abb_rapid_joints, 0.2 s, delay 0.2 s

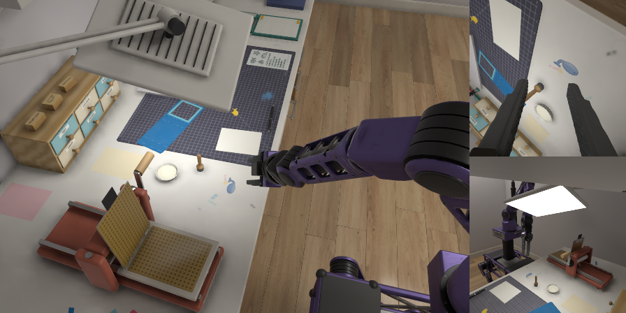R joints -19 36 -41 121 14 -4 -42, 533 -222 119, 47 -47 -75, -16 79 -60, 45. Torso joints 65. Camera 418 410 891, 16 -65 -74, -97 -24 0
MoveAbsJ [-19.0,35.7,-40.7,120.6,14.1,-4.5,-41.6], vmax, fine, tool0;
g_MoveTo 44.5;
Set_torso [65.1];

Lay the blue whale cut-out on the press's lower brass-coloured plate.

MoveAbsJ [-18.3,43.3,-38.4,121.5,1.1,-16.0,-52.6], vmax, fine, tool0;
g_MoveTo 39.5;
